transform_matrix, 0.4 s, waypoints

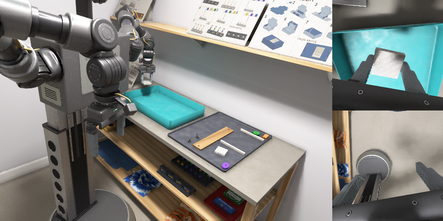R 429 -261 345, 0 0 -100, 13 -99 0, 110. L -109 676 149, -1 0 -100, 54 84 0, 55. Base. Camera 835 -668 733, -44 78 -44, 85 53 9
right matrix: 0.991 0.131 -0.004 0.429 0.131 -0.991 0.002 -0.261 -0.004 -0.003 -1.000 0.345; gripper: 0.110
left matrix: -0.842 0.540 -0.011 -0.109 0.540 0.842 0.005 0.676 0.011 -0.002 -1.000 0.149; gripper: 0.055
base: 0.000 0.000 0.000

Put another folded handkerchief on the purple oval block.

right matrix: 0.991 0.131 0.003 0.421 0.131 -0.991 0.000 -0.259 0.003 0.000 -1.000 0.348
left matrix: -0.842 0.540 0.000 -0.117 0.540 0.842 -0.001 0.676 0.000 0.000 -1.000 0.147; gripper: 0.049
base: -0.086 -0.005 0.108
